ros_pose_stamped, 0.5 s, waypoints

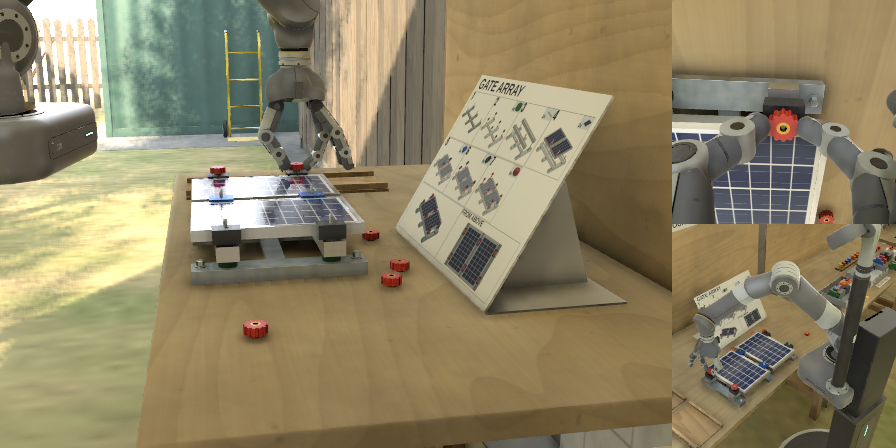R 456 414 99, 0 0 -100, 98 18 0, 22, tips 0 -24 176, 30 95 176, 0 21 178, -30 95 176. Base. Camera 555 -1069 348, -2 97 -25, 100 1 -1
pose: {position: {x: 0.4563, y: 0.4140, z: 0.0995}, orientation: {x: 0.641, y: 0.767, z: -0.001, w: 0.000}}
gripper: {position: 0.0218}
thumb: {thumb_x: 0.0000, thumb_y: -0.0244, thumb_z: 0.1756}
index: {index_x: 0.0303, index_y: 0.0950, index_z: 0.1761}
middle: {middle_x: 0.0000, middle_y: 0.0208, middle_z: 0.1778}
ring: {ring_x: -0.0303, ring_y: 0.0955, ring_z: 0.1757}
base: {forward: 0.0000, left: 0.0000, turn_left: 0.000}

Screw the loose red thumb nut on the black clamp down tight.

pose: {position: {x: 0.4564, y: 0.4137, z: 0.1000}, orientation: {x: 0.958, y: 0.286, z: -0.001, w: -0.001}}
gripper: {position: 0.0076}
thumb: {thumb_x: 0.0000, thumb_y: -0.0172, thumb_z: 0.1738}
index: {index_x: 0.0303, index_y: 0.0952, index_z: 0.1761}
middle: {middle_x: 0.0000, middle_y: 0.0100, middle_z: 0.1739}
ring: {ring_x: -0.0303, ring_y: 0.0961, ring_z: 0.1757}
base: {forward: -0.0004, left: 0.0000, turn_left: 0.000}
